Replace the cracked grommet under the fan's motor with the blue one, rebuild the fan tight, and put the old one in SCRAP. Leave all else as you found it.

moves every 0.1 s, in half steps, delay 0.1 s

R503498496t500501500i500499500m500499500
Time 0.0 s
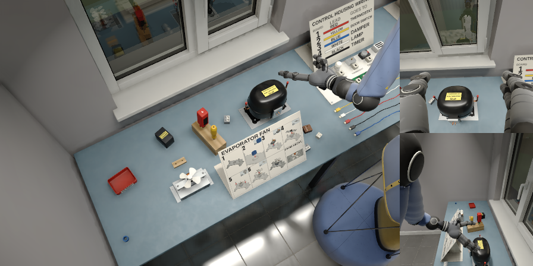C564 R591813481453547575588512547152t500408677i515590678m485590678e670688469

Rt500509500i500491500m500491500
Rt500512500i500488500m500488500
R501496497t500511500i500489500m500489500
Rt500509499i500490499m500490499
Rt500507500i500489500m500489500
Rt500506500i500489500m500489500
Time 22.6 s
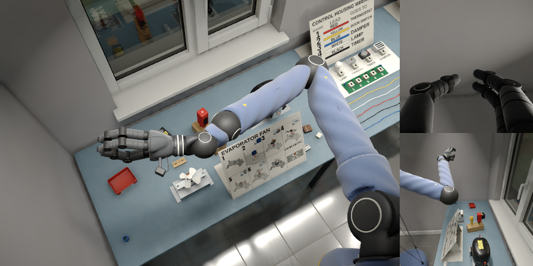C564 R426716344401487494512401510027t500475677i515524678m485524678e585758431

R508512554469520504500e517532494
R509514556469520504500
R512518557470520503500
R514522557470520503500
R519526558470520503500e521534492
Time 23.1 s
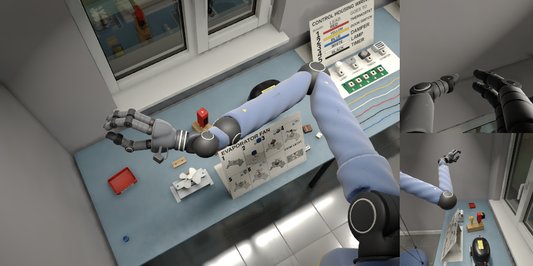C564 R428720360402485514519408534027t500475677i515524678m485524678e589765429

R522530558470520503500
R522532558472522502500
R524534559472522502500
R527538556471520501500
R529540555471520501500
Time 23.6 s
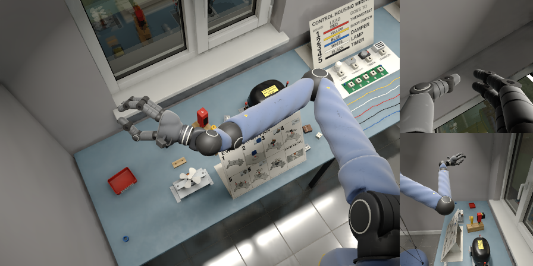C564 R433729377406490534528420553027t500475677i515524678m485524678e594772427

R532540553472520502500
R534544552472520502500e522530490
R536546551473522500500e523520493
R535546550473522500500e522522491
R538548546475520499500e527524491
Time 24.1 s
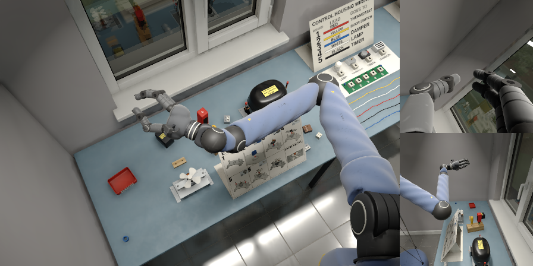C564 R442742393414500550538435566027t500475677i515524678m485524678e600778426

R540550545476520501500e525522492
R542550542476520501500e525520492
R542548540476520501500e524520490
R542548537478520500500e524518490
R543550535478518500500e528516493
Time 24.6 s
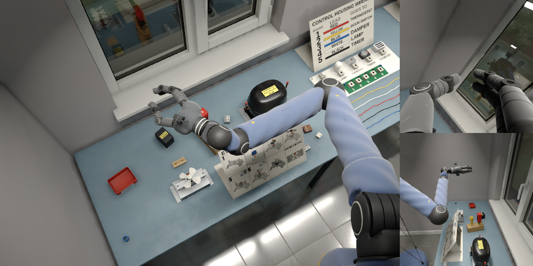C564 R452756406422513562549451572027t500475677i515524678m485524678e607782424

R544548532478518500500e525518492
R545546529478518500500e525518492
R543544526479518499500e522520490
R543544524482518500500
R542540522482516500500
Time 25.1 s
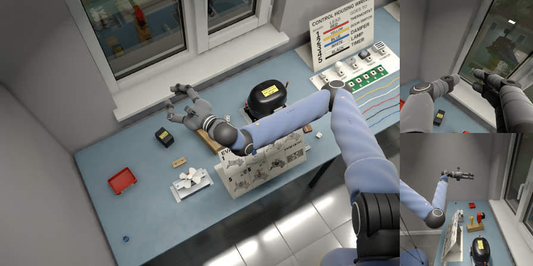C564 R463769415432526569560466572027t500475677i515524678m485524678e614780425

R541536520482516500500
R542540518482516500500
R540526518486516502500
R541530516486514502500
R538524515487514502500e519528484
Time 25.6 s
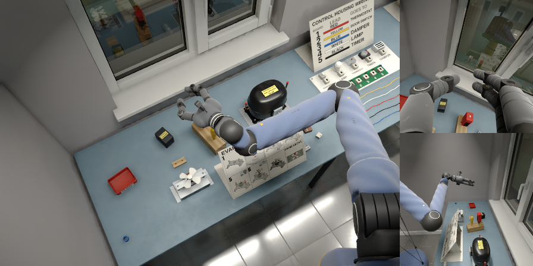C564 R473779421440535572569477569027t500475677i515524678m485524678e619783423

R535524512489514501500e517514489
R533516513489512501500e513506496
R532516511489512501500e514520489
R529514510490512503500e514522489
R529512510492510502500e516516492
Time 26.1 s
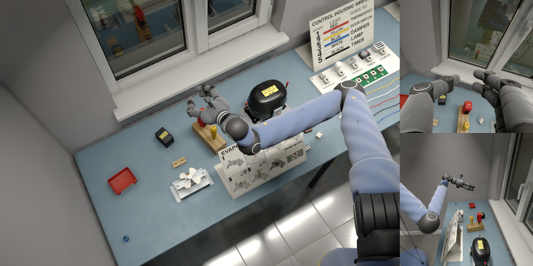C564 R483786427447543573577487563027t500475677i515524678m485524678e624782422

R527506509494510501500e512520488
R526506508494510501500e512518488
R524504508495510503500e511516490
R521502507495508503500e508520489
R520502506495508503500
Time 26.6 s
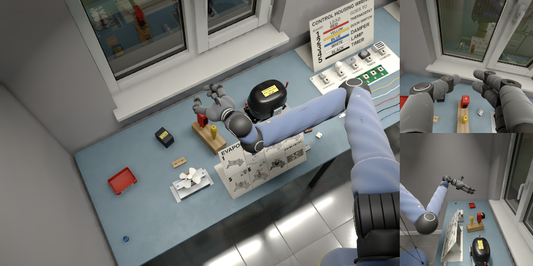C564 R489789430452546574582492557027t500475677i515524678m485524678e628780423

R518502505496508502500
R518500505496506502500
R518498505496506502500e509528487
R517500503497506504500e508520489
R514496502499506503500
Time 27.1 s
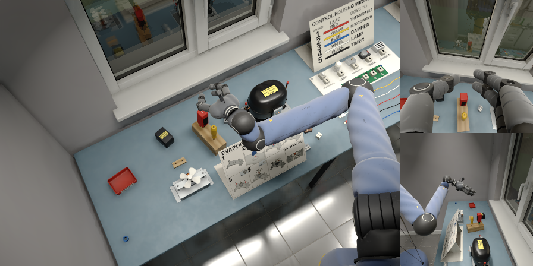C564 R493790433455549575584496554027t500475677i515524678m485524678e630779423

R513498500496506502500
R512496501
R510498502498504501500e505534487
R509496500e502522490
R508496498499502503500e502524490
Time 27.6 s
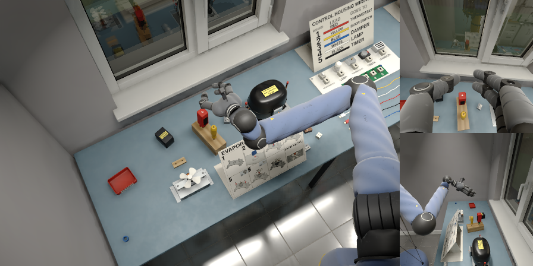C564 R495791435457550575587499550027t500475677i515524678m485524678e631776424

R508496498499502503500e504526489
R507496497e504526489
R507494497500502500500e504526489
Re503530488
R505496496500502500500
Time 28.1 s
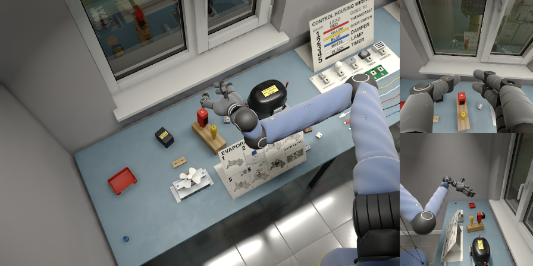C564 R497791435458550576587500549027t500475677i515524678m485524678e632775424

hold
hold
hold
hold
R504494494
R505494491
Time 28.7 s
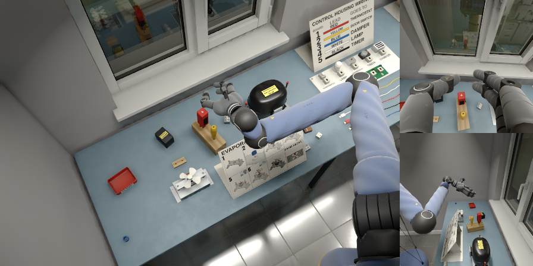C564 R497791435458550576587500548027t500475677i515524678m485524678e631773425

hold
hold
hold
B501502500
B506508501
B512517502
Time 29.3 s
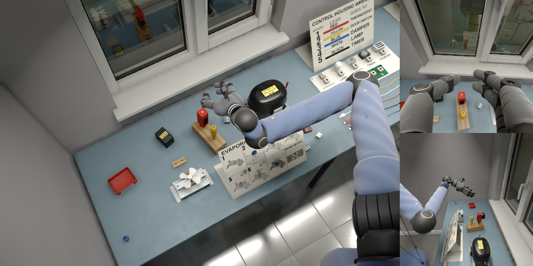C564 R497791435458550576587500549027t500475677i515524678m485524678e630772424

B517526502
B523534502
B528542503
B532548504
B535553505
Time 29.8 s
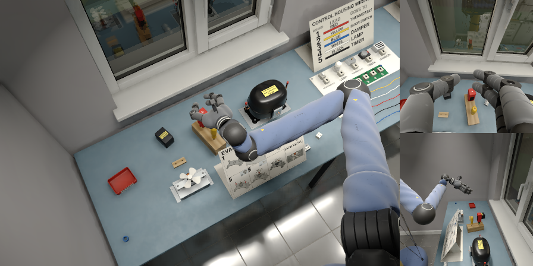C564 R482791417457550575587500550027t500475677i515524678m485524678e614771407

B538556505
B539558505
B539558505
B538556505
B536553505
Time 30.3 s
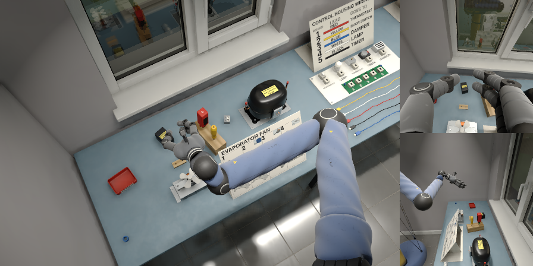C564 R457791386456550575586500551027t500475677i515524678m485524678e590772378

R505496497 B533549505
B529543504
B525536503
B519528502
B513519502
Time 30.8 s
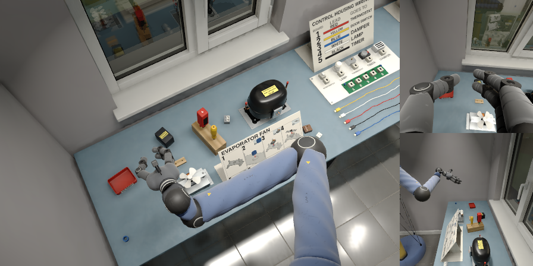C564 R438791362455550574585500552027t500475677i515524678m485524678e573774357

B506510501
hold
hold
hold
hold
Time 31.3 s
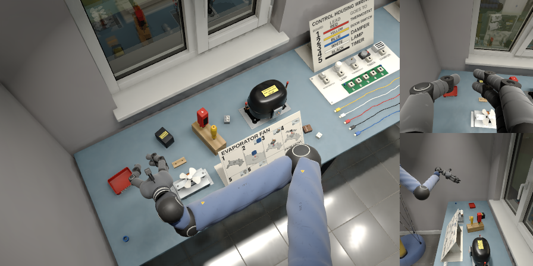C564 R436791359455550574585500552027t500475677i515524678m485524678e571773354

hold
hold
hold
hold
hold
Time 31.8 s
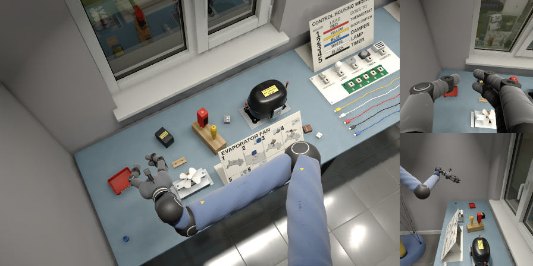C564 R436791359455550574585500552027t500475677i515524678m485524678e571772355

hold
R501496493
Re512562474
R504496494e520592459
Re523606451
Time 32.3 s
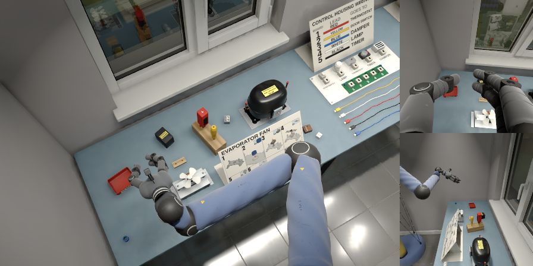C564 R435791359455550574585500552027t500475677i515524678m485524678e571774354

Re517606447
Re516604446
Re512602443
Re510600442
Re507600441
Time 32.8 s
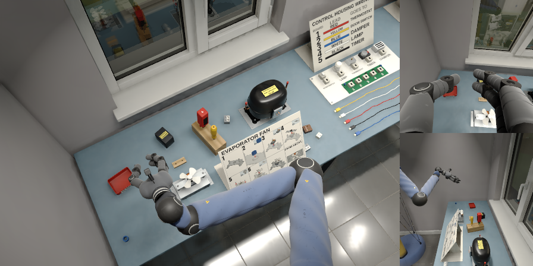C564 R436791359455550574585500552027t500475677i515524678m485524678e576792345

Re505598437
Re503594437
Re499590438
Re496588437
Re494584436
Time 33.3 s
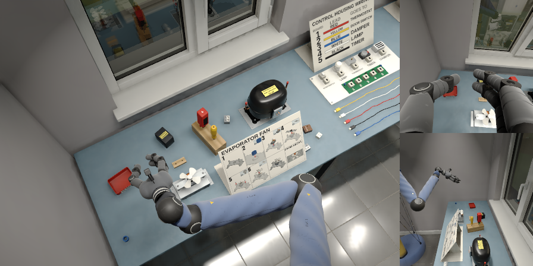C564 R436791359455550574585500552027t500475677i515524678m485524678e577804337

R503498496e492580437
Re489578436
Re487574437
Re486570438
Re481568438
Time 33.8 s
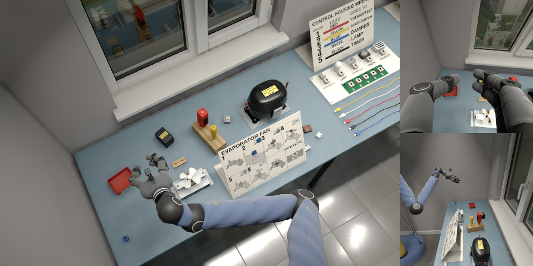C564 R436791359455550574585500552027t500475677i515524678m485524678e576820325

Re479566439
Re478562440
Re477558442
Re474554442
Re473552444
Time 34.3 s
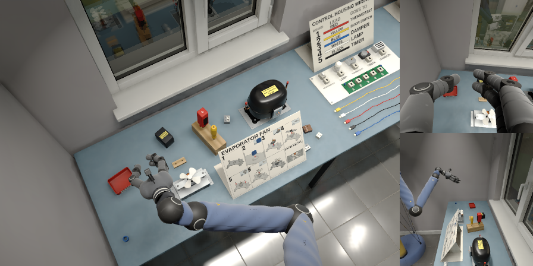C564 R436791359455550574585500552027t500475677i515524678m485524678e572831314

Re471548445
Re469548446
R508506498500498500500e478546442
R527542505502496495500e513554421
R546576513502492490500e542560393
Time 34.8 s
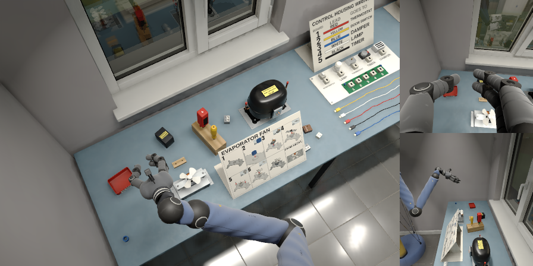C564 R437792359454550574585499553027t500475677i515524678m485524678e568842301

R556594515503490488500e547564373
R558594514503490488500e532564360
R556594515503490488500e531550372
R554596516503494488500e538534395
R555596518503496488500e567506441
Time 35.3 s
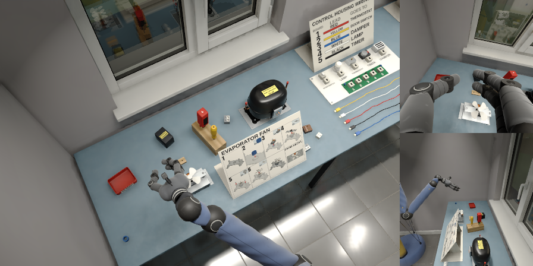C564 R450817363454554570579489560027t500475677i515524678m485524678e578856269

R555596518503496488500e579492466
R556594520502496486500e587478487
R554596516500496487500e575482481
R553596512500494487500e568482480
R550596511503494488500e563482478
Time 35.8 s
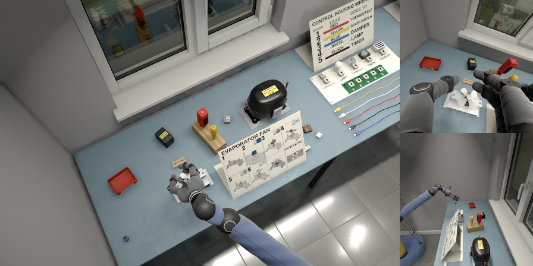C564 R464843369458559569575479563027t500475677i515524678m485524678e599851263

R550596511503494488500e557482479
R545586510501496488500e547484486
R529552506501498493500
hold
hold
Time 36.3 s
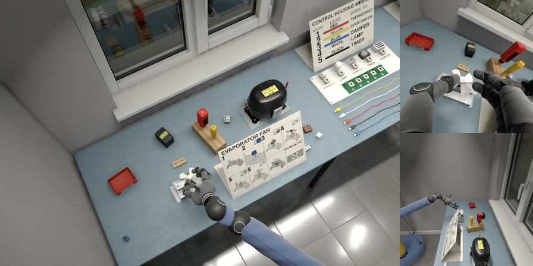C564 R474863371460561568570472566027t500475677i515524678m485524678e610848260

hold
hold
hold
R497498499
R496500500
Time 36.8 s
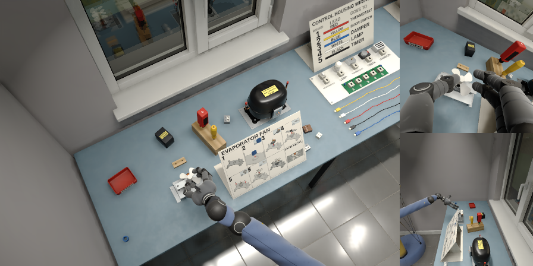C564 R474863371461561568570472566027t500475677i515524678m485524678e609848260

hold
hold
hold
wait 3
R490516511500496500500
R481534525499492498500
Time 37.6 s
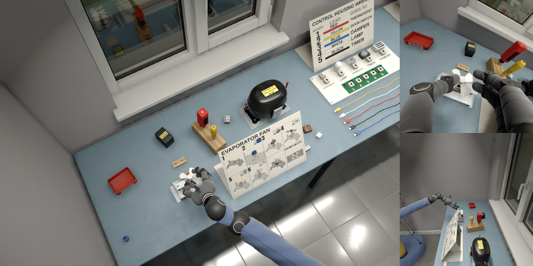C564 R473864373460561568569472566027t500475677i515524678m485524678e608848261

R476542529499492498500
R479540526500494500500e483502519
R485534514e491500513
R495528504500498500500
R499526498
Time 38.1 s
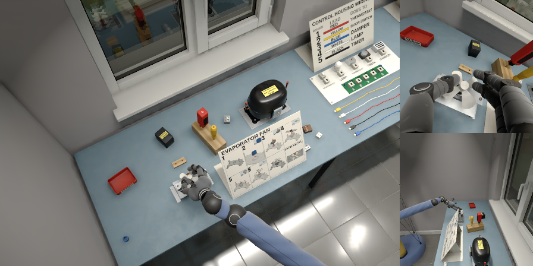C564 R468875378457562566566472569027t500475677i515524678m485524678e605849264

R501526497
R501514497
R501504497
hold
hold
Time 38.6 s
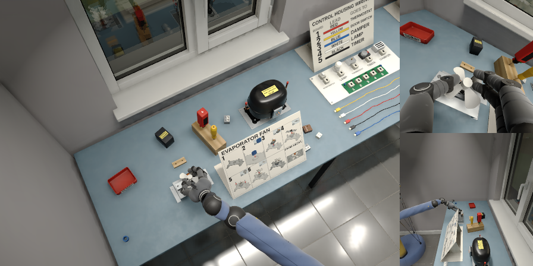C564 R468879378457562566566472570027t500475677i515524678m485524678e605849263

Rt500510500
Rt500521495m500489500
Rt500522495m500481494
Rt500525490m500480492
Rt500526488m500479492
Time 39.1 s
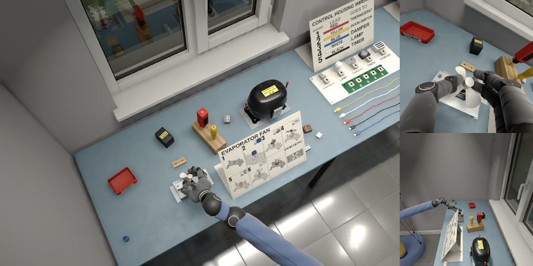C564 R468878378458562566566471570018t500483677i515524678m485524679e605849263

Rm500481493
hold
hold
Rm500481494
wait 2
R497488499
R496480495
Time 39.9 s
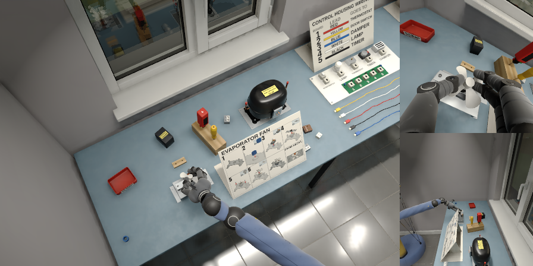C564 R468879378458563566565470570016t500485677i515524678m485524678e605849263

R494474496
R497476495e499500503
R498480496
R499484498
R499492498
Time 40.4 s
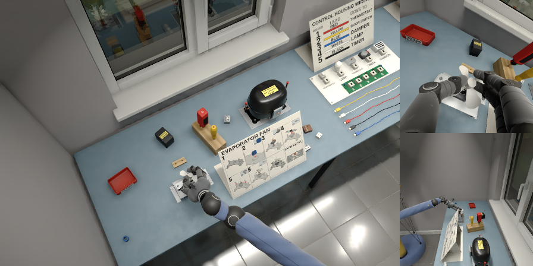C564 R468875377458562566566471570010t500492674i515524678m485526679e605849264

R499494498
R501494497
R502492499
R501490497
R499490498
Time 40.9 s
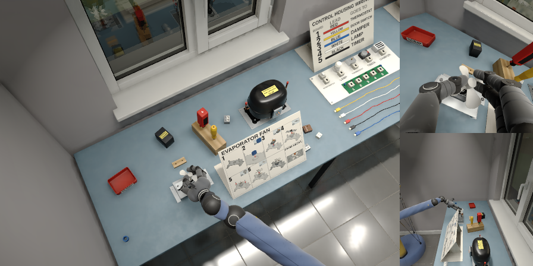C564 R468873377457562566566472570010t500492674i515524678m485526679e604849264

R499490498
R499488498
R501478497
R501470497
R501476497
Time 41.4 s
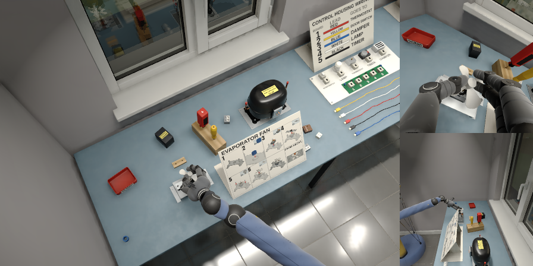C564 R467870377457562566566472570010t500492674i515524678m485526679e604849264

hold
R499496498
hold
R503498492e508496503
R521500461504500500500
R541506429510498497500
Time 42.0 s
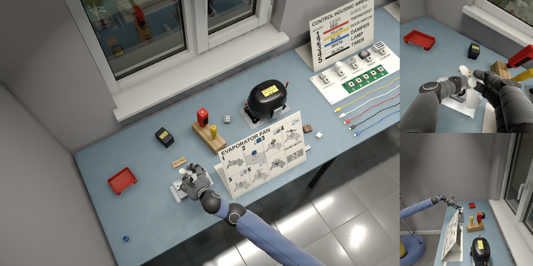C564 R468868376457562566566471569010t500492674i515524678m485526679e606848263

R549522417511498495500
R543540424508498494500
R532564438505498493500e535492452
R523582451501496493500e524494462
R517592461498496492500e515498471
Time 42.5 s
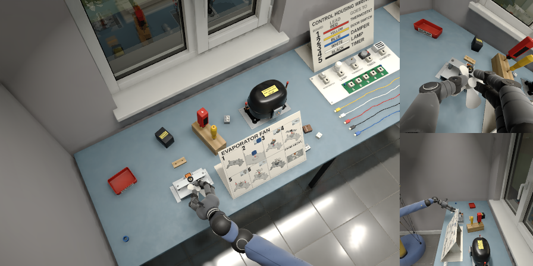C564 R478876359459560569563465569010t500493674i515524678m485526679e618846251

R516594464498496492500e509500473
R514586469499496494500e506500480
R510578475498496496500e502502486
R506560484
R501540493
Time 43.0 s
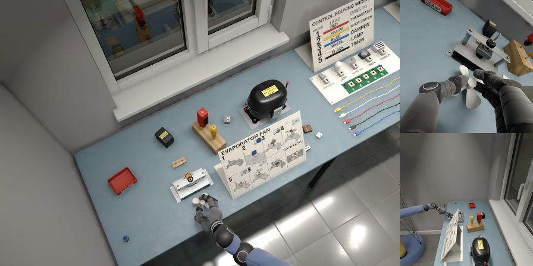C564 R482902351459563567558462572010t500493674i515524678m485526679e620846243

R499518498
hold
hold
R500502500
Rt500512494m500483495
Rt500504498m500494499
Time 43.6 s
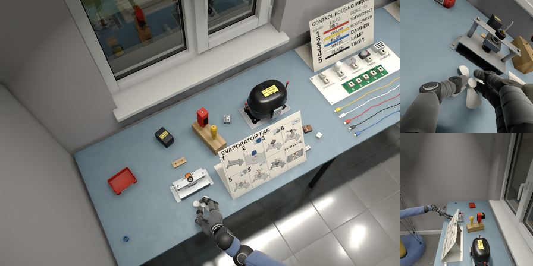C564 R482905350460562567558461572010t500493674i515524678m485527679e619847242

Rt500499500i500501500m500501500
Rt500498500i500503500m500502500
Rt500497500i500504500m500503500
Rt500496500i500505500m500503500
Rt500482502i500505500m500505499
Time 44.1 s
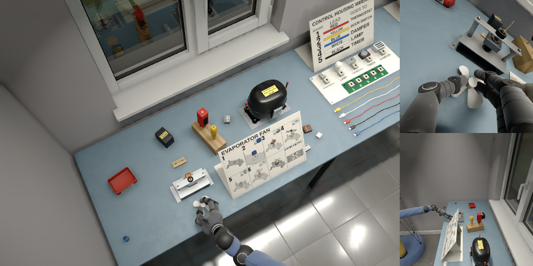C564 R482906350459563566558462572015t500491674i515527678m485531680e620847242

Rt500478503i500502500m500503499
Rt500476503i500498500m500501498
Rt500479503i500496500m500496499
R498498496t500481503m500494500
R496470502t500482504m500494500
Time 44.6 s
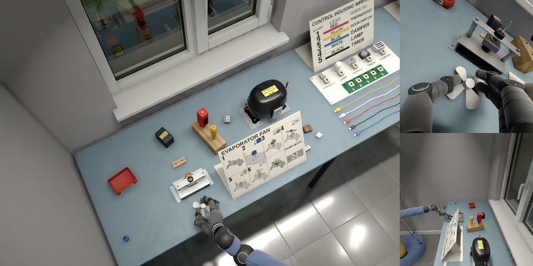C564 R482905351459563567559462572032t500476674i515528678m485533678e620846243

R495438509503504501500e499498512
R488412530508514507500t500498502e478510509
R485406547511524513500t500510500e452526501
R482404560512528516500t500512499e429538501
R481406562515530517500t500509499e418540504
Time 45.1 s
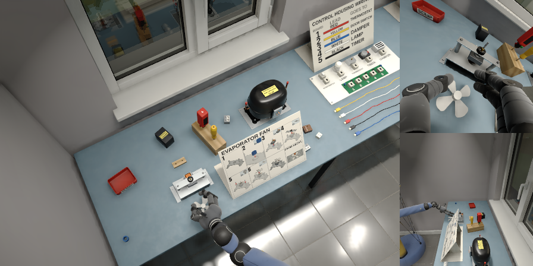C564 R480887358463557573568463563039t500465678i515526678m485527678e612850243

R481412567517530516500e407540509
R483422570515532517500e398538514
R486442576515532517500e391536517
R487462584513534518500e384532523
R489484592513536518500e382528528
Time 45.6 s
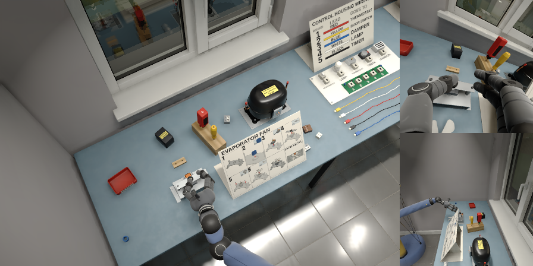C564 R476868378477542587587469538032t500471677i515526678m485527678e588859247

R490496598513536518500e380522536
R491502602512534516500e380514540
R493504601511534517500e378508546
R492502597511536517500e372500548
R490502589508536516500e366494549
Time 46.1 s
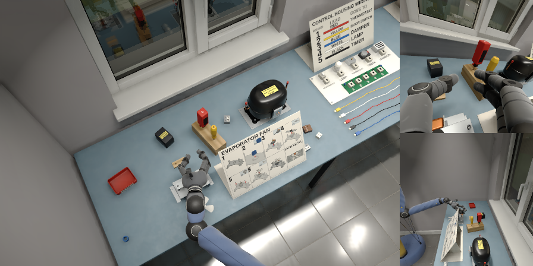C564 R474868404498531595598482508032t500471677i515526678m485527678e558862257

R490498571504538513500e359488548
R489498556501540511500
R489496550500540509500
R489494550498540510500
R489496550498540510500
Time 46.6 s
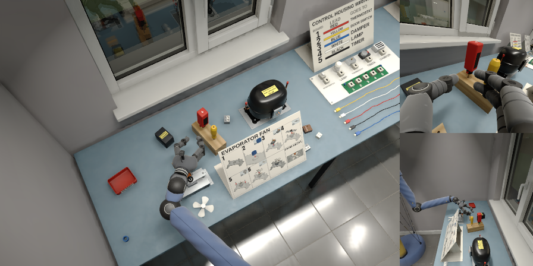C564 R472868421524529593597492478032t500471677i515526678m485527678e530859266

R489494550498540510500
R488494548498538510500
R489494545497536508500
R493494528498524505500
hold
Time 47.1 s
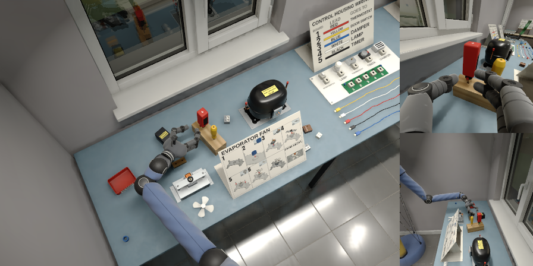C564 R469868435552533579583500445032t500471677i515526678m485527678e493840284

hold
hold
hold
hold
R500496500500502500500
